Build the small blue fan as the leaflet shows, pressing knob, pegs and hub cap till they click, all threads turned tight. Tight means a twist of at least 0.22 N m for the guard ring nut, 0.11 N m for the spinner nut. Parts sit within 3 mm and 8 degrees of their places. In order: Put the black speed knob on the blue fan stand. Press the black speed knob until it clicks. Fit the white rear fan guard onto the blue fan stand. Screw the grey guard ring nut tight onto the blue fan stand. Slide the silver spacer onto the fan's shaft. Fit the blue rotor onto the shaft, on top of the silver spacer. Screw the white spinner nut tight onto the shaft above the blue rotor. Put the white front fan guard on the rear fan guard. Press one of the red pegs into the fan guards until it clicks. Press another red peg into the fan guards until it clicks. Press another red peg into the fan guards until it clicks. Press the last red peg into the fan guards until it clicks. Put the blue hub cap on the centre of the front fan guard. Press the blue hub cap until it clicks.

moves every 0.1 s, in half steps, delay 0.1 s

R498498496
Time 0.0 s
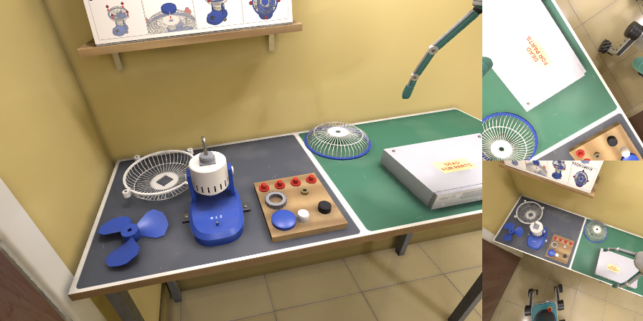C534 R599555367500600500419500442175t500404700i583548700m417548700e678477322

R491502495t500506500i495497500m505497500
R481508491t500512500i490494500m510494500
R475510490t500512500i490494500m510494500
Rt500511500i491495500m509495500
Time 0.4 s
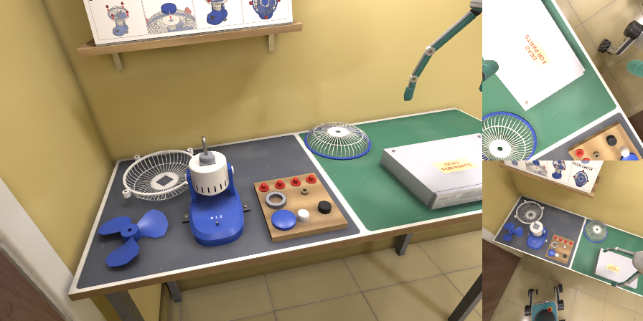C534 R597556367500600500419500442160t500414700i575543700m425543700e678478322

Rt500511500i490495500m510495500
Rt500511500i491495500m509495500
Rt500511500i491495500m509495500
Rt500511500i491494500m509494500
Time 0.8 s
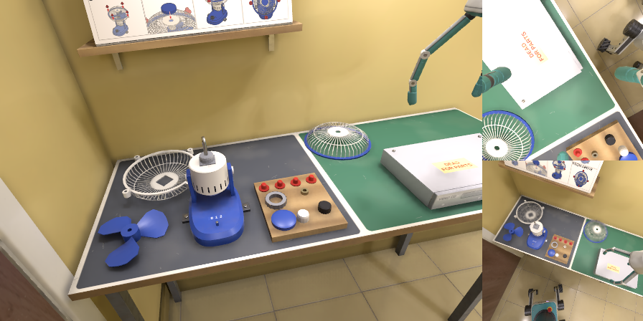C534 R596557366500600500419500442135t500426700i564537700m436537700e676479324

Rt500511500i491494500m509494500
Rt500511500i490494500m510494500
R498496496t500511500i490495500m510495500
R497494495t500511500i490495500m510495500
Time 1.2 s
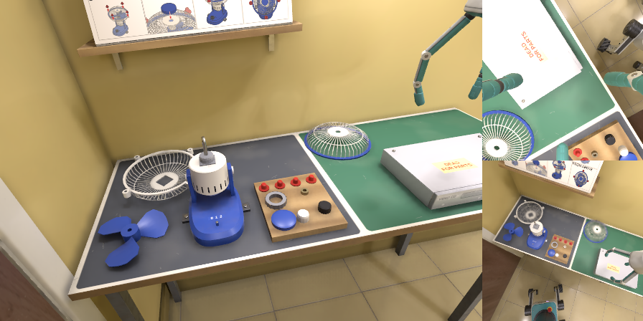C534 R596557366500600500419500442104t500443700i551529700m449529700e676479324

Rt500512500i490494500m510494500
Rt500512500i490494500m510494500
Rt500512500i490494500m510494500
Rt500512500i489494500m511494500
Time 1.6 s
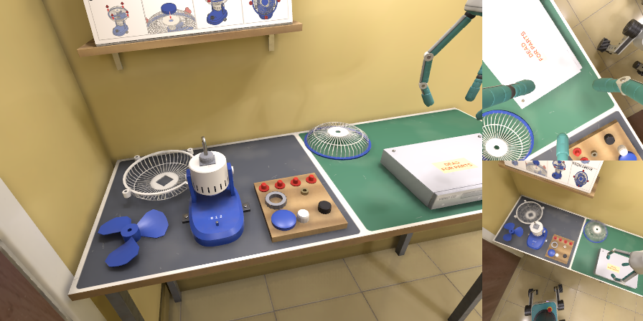C534 R595556366500600500419500442074t500458700i538522700m462522700e676479324

Rt500512500i489494500m511494500
Rt500506500i489494500m511494500
R499498498t500506500i495497500m505497500
R497502499503496501500t500504500i495497500m505497500
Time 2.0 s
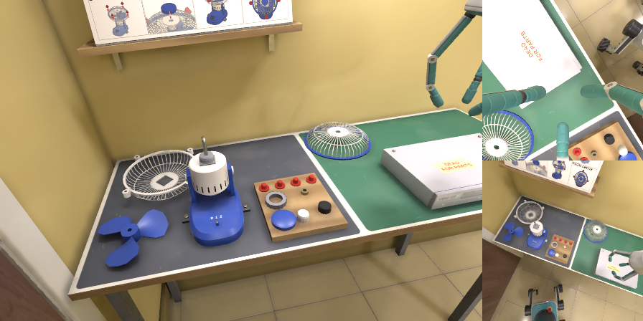C534 R595556366500600500419500442045t500471700i525515700m475515700e676479324

R496510502504490503500t500511497i488493496m512493496
R493518503506484504500t500501500i498499500m502499500
R489524505509476505500
R484530508512468507500
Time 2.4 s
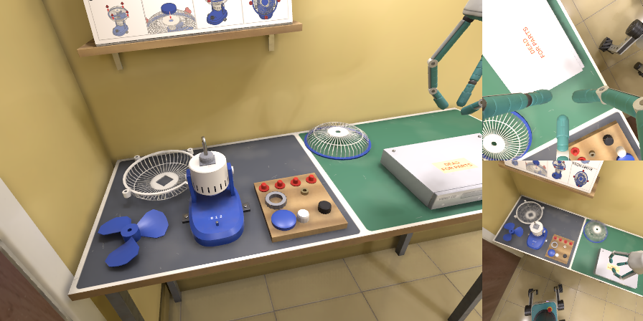C534 R595558367499600502422500437031t500477699i518511699m482511699e677479323

R479536508516460510500t500499500
R477544507519452511500
R471548505523444511500
R467550505526434512500
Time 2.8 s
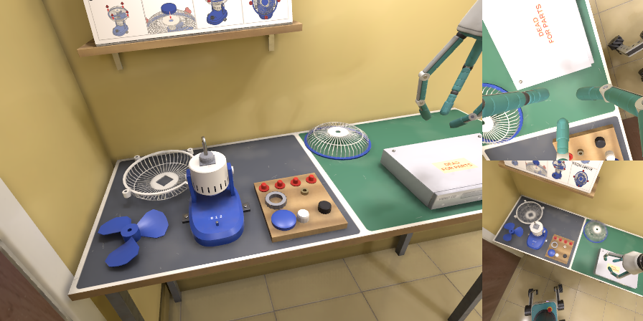C534 R591565369492599509438502422037t500475699i522513700m478513700e678479322

R460550499530426512500
R452546496535418514500
R444538493541412516500
R436526495548408517500
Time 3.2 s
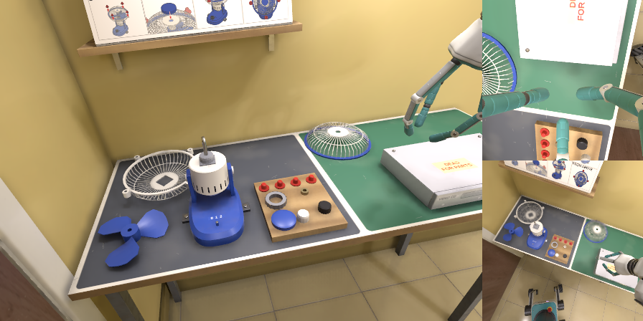C534 R585572371482597518468511406037t500475699i522513700m478513700e679479321

R428508501553406519500
R419486511560410520500
R414462523565416520500
R412440533569424520500
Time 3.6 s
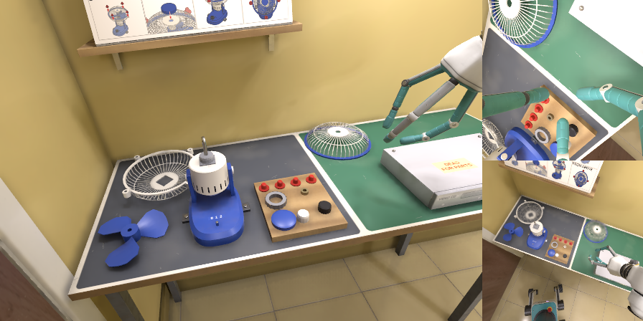C534 R573574372461587529514537408037t500475699i522513700m478513700e680478319

R410424540569432520500
R411412542571436520500
R415408536570440518500
R422410526569440514500
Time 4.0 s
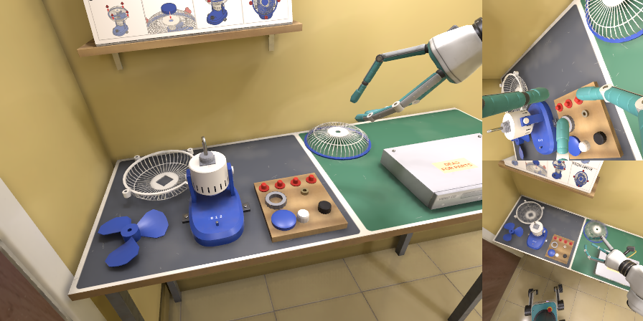C534 R555561380436566539541573445037t500475699i522513700m478513700e680479319

R428420512568438508500
R437438497564436501500
R446462483562436491500e489518514
R456486472559434484500e485512516
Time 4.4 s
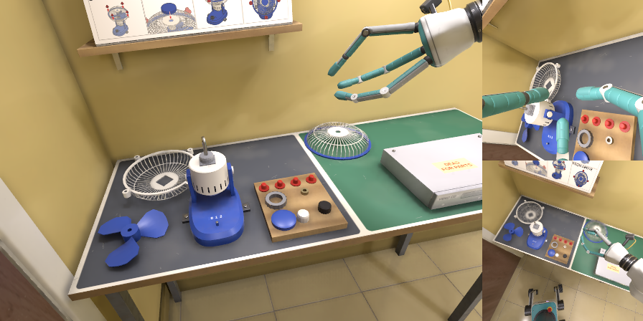C534 R544548382421549536550586491037t500475699i522513700m478513700e679482321

R466506465555434476500e480508523
R479530455553430471500e486494513
R491556443552424460500e473510528
R503582426556412449500e449442555
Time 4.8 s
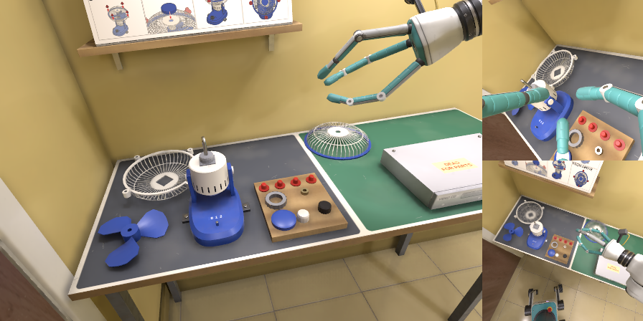C534 R538548378416549525554580526037t500475699i522513700m478513700e677483323

R512602408561394436500
R528628390564376419500
R558664373562366398500
R592680381563368384500
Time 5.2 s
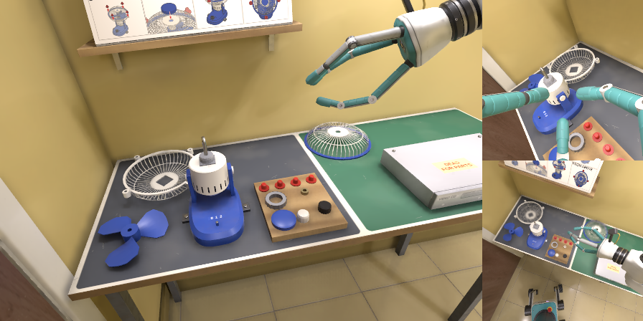C534 R530547369413548512546569556037t500475699i522513700m478513700e672481328

R619670411559378382500
R624628453553398396500
R600570482540420417500
R568526490529438440500e463520524
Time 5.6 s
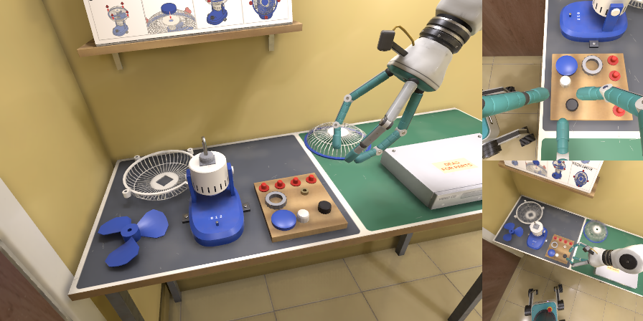C534 R543571353445583489527530592037t500475699i522513700m478513700e658468339

R550508494524448449500
R546500503522456457500
R544490513522464461500
R535488514517470466500
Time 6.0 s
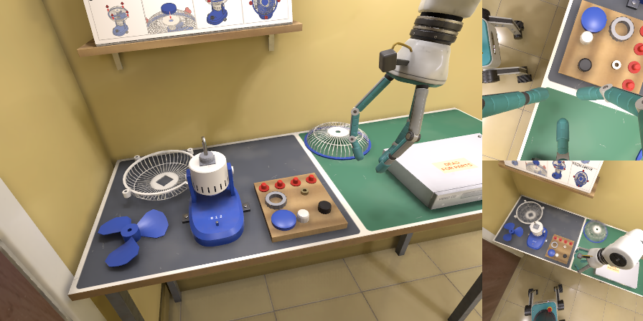C534 R556575353479597491500509600037t500475699i522513700m478513700e651468343

R528486513515476471500
R524486513513480476500e501552506
R519488511511486481500
R517490508508490485500
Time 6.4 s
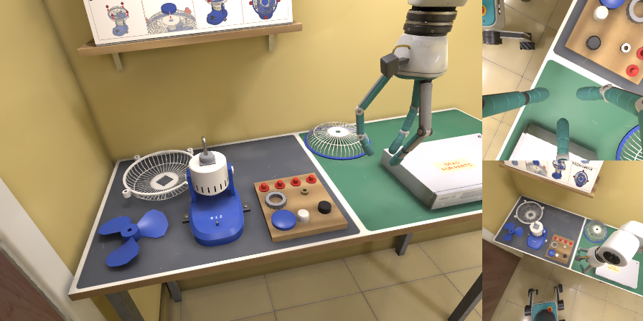C534 R562574356495600497487502599037t500475699i522513700m478513700e646466345

R512492507
Re524592486
hold
hold
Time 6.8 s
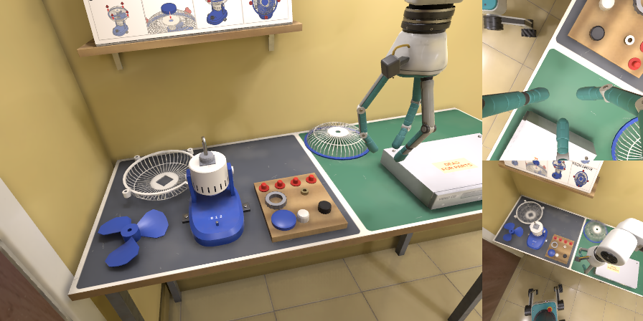C534 R563573357500600500484500599037t500475699i522513700m478513700e647473345

hold
hold
hold
B504507500
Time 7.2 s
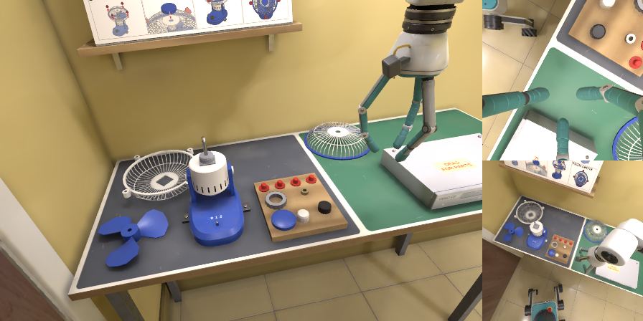C534 R564573357500600500484500599037t500475699i522513700m478513700e650483344

B512519500
B521533500
B526543501
B528546501
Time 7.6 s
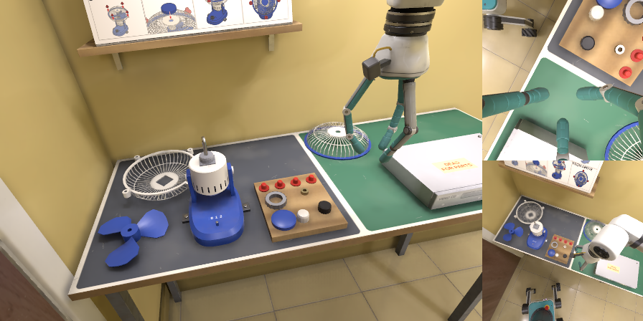C534 R554574358499600500484500599037t500475699i522513700m478513700e641483344

B526541501
B520530501
B510515501
hold
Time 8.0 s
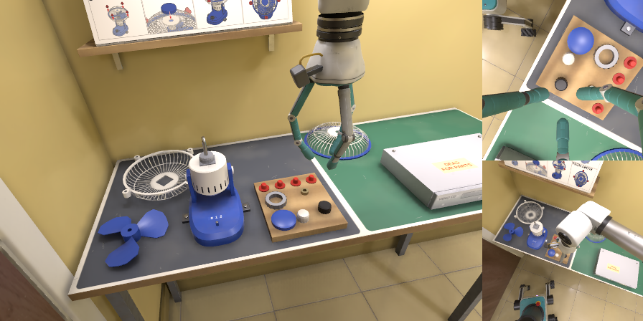C534 R531572354501600500484500599037t500475699i522513700m478513700e620483343

hold
hold
hold
hold
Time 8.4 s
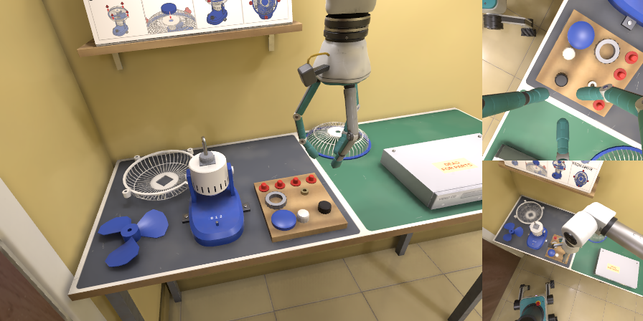C534 R535573356500600500484500599037t500475699i522513700m478513700e621483342

hold
hold
hold
hold
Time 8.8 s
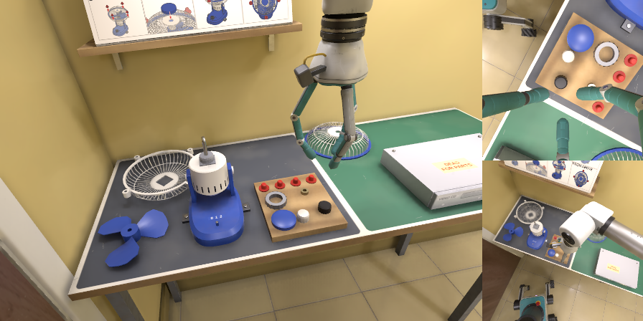C534 R534573355500600500484500599037t500475699i522513700m478513700e620483342

hold
hold
hold
hold
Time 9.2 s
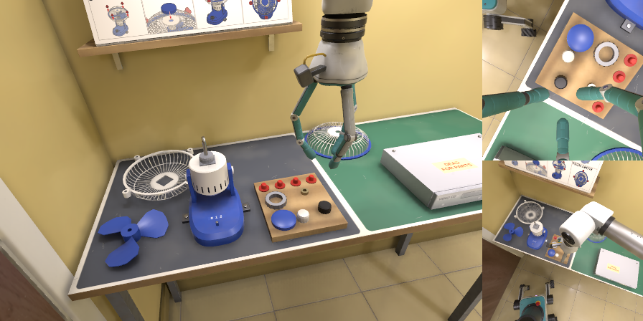C534 R534573355500600500484500599037t500475699i522513700m478513700e620483342

R501524497
R502554499
R504588498
R502606499
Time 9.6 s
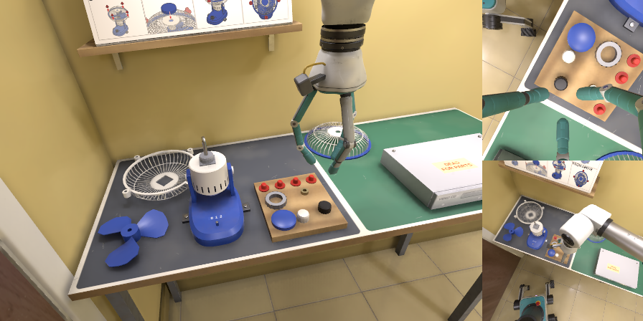C534 R534578355500600500484500599037t500475699i522513700m478513700e619484343

R504602498
R501582497
R501552497
hold
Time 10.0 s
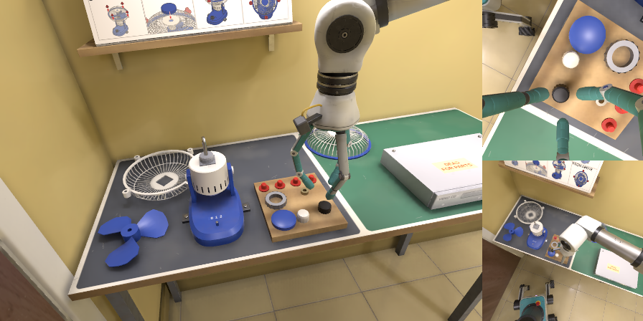C534 R534592356500600500484500599037t500475699i522513700m478513700e617489343

hold
hold
hold
R506502499
R513510500
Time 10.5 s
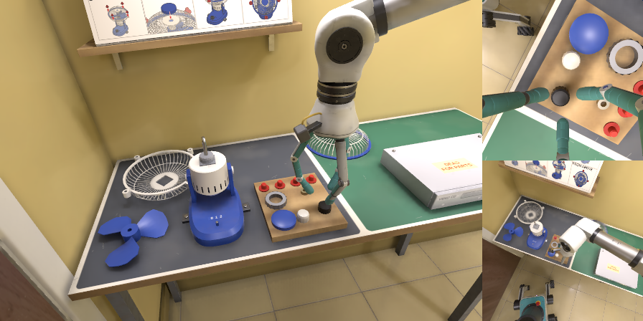C534 R535596356500600500484500599037t500475699i522513700m478513700e616491343

R514522502
R511530499
R504536498
R499538498
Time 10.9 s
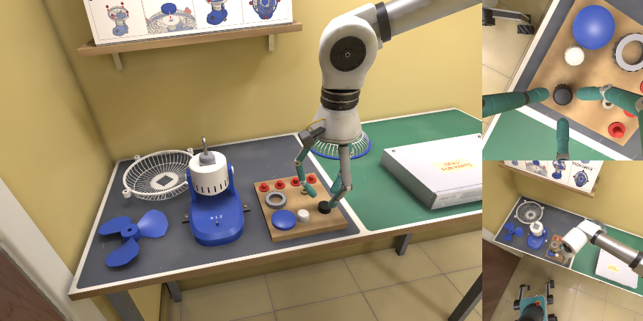C534 R537600356500600500484500599037t500475699i522513700m478513700e617491343

R499536498
R498532496
R501522497
hold
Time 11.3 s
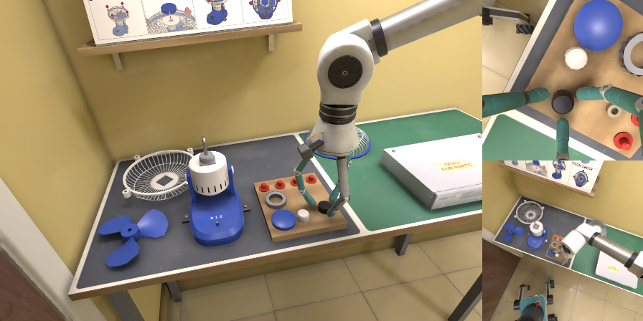C534 R537606356500600500484500599037t500475699i522513700m478513700e615494343

hold
Rt500503500i497498500m503498500
R498498496t500505500i495497500m505497500
Rt500505500
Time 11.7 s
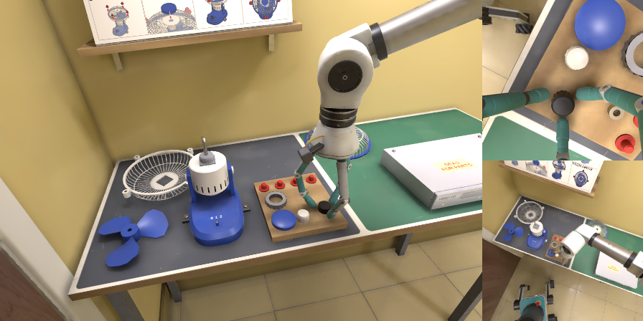C534 R537607356500600500484500599034t500477699i520512700m480512700e615494343

Rt500505500i495497500m505497500
Rt500505500i495497500m505497500
Rt500505500i495497500m505497500
Rt500503499i495497498m505497498
Rt500508497i488493495m511493495
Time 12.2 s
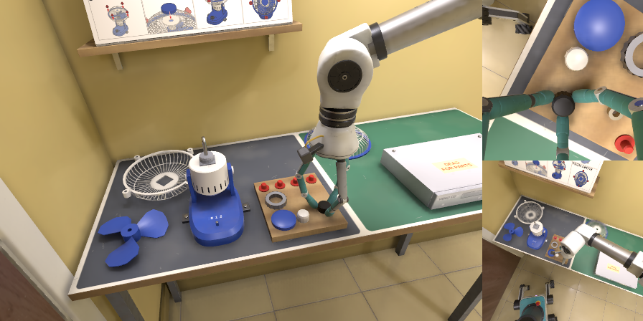C534 R536606356500600500484500599024t500482700i516510700m484509700e615494343

Rt500513495i482489492m518490492
Rt500514495
Ri482489493
Rt500512496
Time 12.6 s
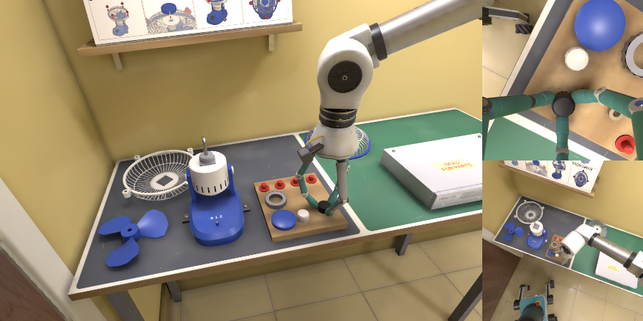C534 R537607356500600500484500599021t500484699i515509700m486508699e615495343

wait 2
R498478496e504488500
R491460495e505480502
R470444492
R442440485
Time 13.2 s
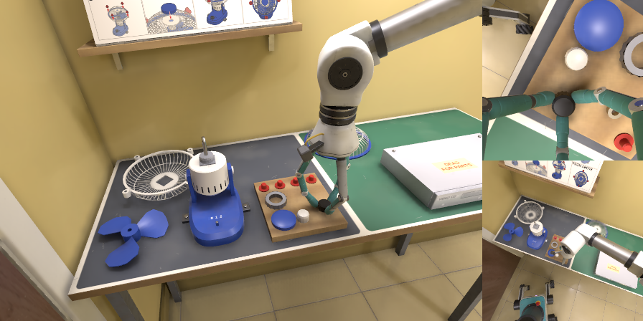C534 R536604356500600500484500599021t500484699i515509700m486508699e615493343

R410444478
R388452473
R374464471m518492494
R367476472
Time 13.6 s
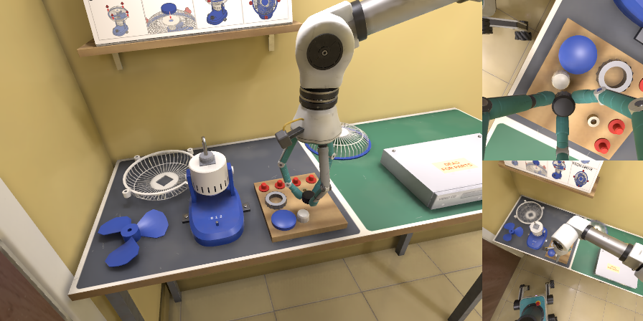C534 R525596354500600500484500599021t500484699i515509700m486508699e607492347

R366486473
R365492475
R363494476501500502500e373512511
R364496480
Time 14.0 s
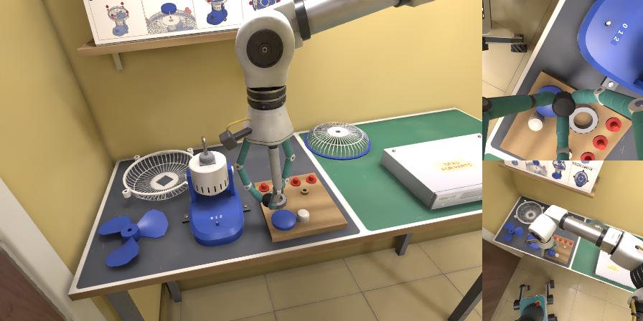C534 R504593350501600500484500599021t500484699i515509700m486509699e588495351

R379500482
R400504485
R435514489
R465522492
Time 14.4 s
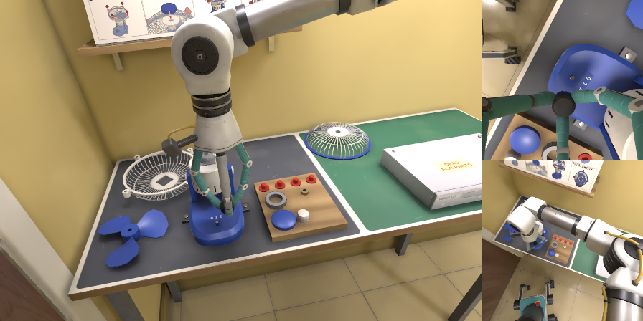C534 R484593347500600500484500599021t500484699i515509700m486509699e569496351

R487520495
hold
hold
hold
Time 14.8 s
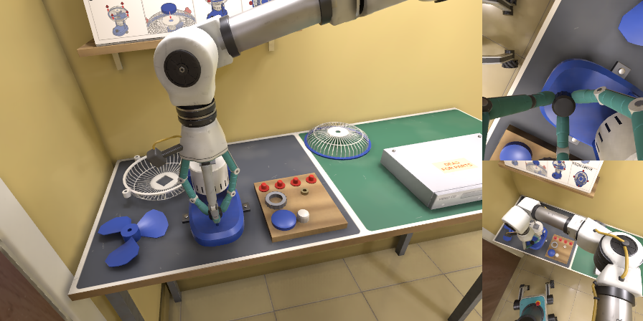C534 R479597347500600500484500599021t500484699i515509700m486509699e564498350

hold
R500510496503500501500
R502520495
R502526495503500501500
R500526496
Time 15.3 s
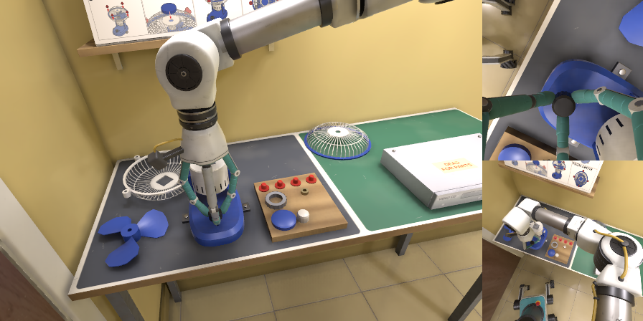C534 R479598346500600500484499599021t500484699i515509700m486509699e565499350

R501524497
R499522498
R499514498
hold
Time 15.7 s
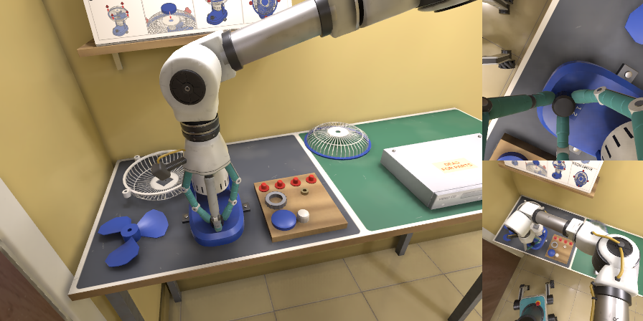C534 R479603346499600501484499599021t500484699i515509700m486509699e564501350

hold
Rt500509497i486492494m514494495
R501496497t500503499i495497498m505498498
R501484497t500499500i501500500m499500500
R501470497t500499500i501500500m499501500
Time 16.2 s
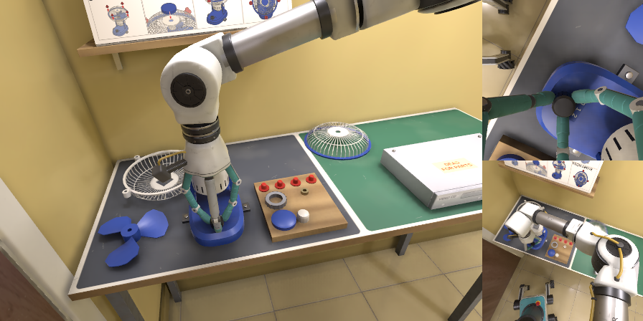C534 R479603346499600501484499599022t500483699i516509699m486509699e564501350

R498470496t500498500i501501500m499501500
R498478496t500498500i501501500m498501500
Rt500497500i502502500m497501500
Rt500498500i502501500m497501500
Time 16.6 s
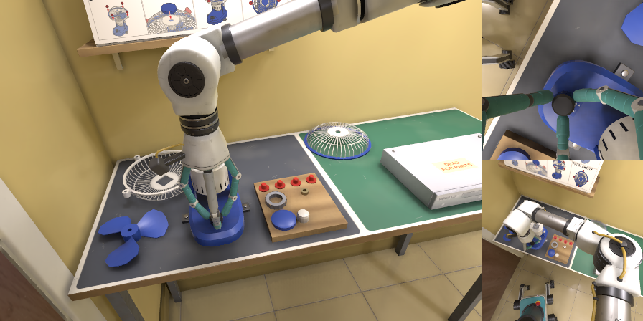C534 R479599346499600501484499599027t500480699i518511700m483510699e565500350

R501496497t500498500m498501500
hold
Rt500504501i496497500m504498500
R500498500t500509501
R498498501499500498500t500504500i496497500m504497500
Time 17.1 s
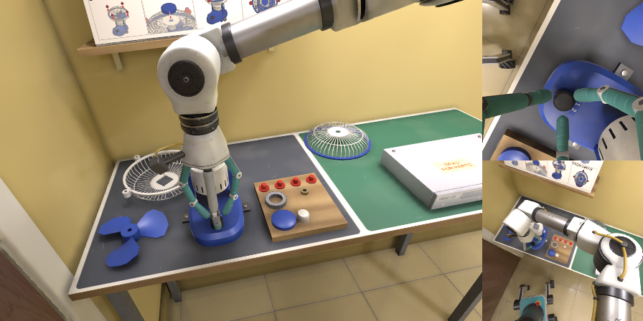C534 R479599346499600501484499599027t500481700i517510700m483510699e565499350

Rt500504500i495497500m504497500
R500502500497500499500t500502500m504498500
R500512500t500505498i495498498m504498498
R500520500t500501500i499499500m502499500
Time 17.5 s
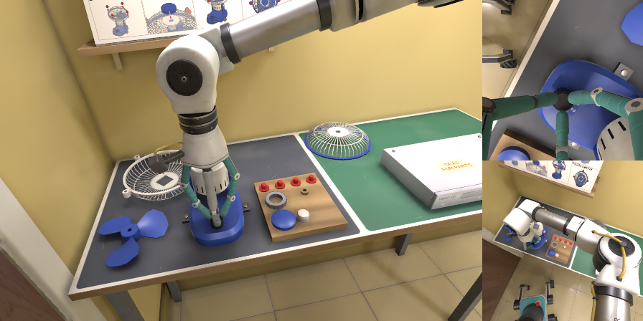C534 R479599347500600500484500599015t500487700i512507700m488507699e564500350

R502530499
R502532499t500503499i496498499m504498499
Rt500506498i492496497m508496497
R502514499t500505499i493496498m507497498
